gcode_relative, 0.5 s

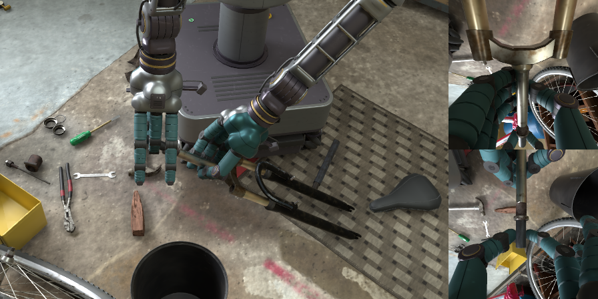R 516 -368 418, 14 -10 -99, 99 -7 15, 17, tips 0 -30 231, 37 137 227, 0 16 234, -37 138 225. L 539 -229 305, 2 -58 -81, 99 -11 11, 0, tips 0 13 231, 37 -2 233, 0 -10 234, -37 -7 234. Camera 1372 -420 1402, -62 18 -76, 20 98 7

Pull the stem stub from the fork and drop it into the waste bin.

T1 G91 G1 X0.0 Y0.0 Z0.0 A0.0 B0.0 C0.0 S28.0
T1 M100 (thumb) 0.0 -18.5 5.3
T1 M100 (index) 0.0 6.9 -3.5
T1 M100 (middle) 0.0 26.5 9.3
T1 M100 (ring) 0.0 8.9 -5.9
T2 G91 G1 X0.0 Y0.0 Z0.0 A0.0 B0.0 C0.0 S0.1
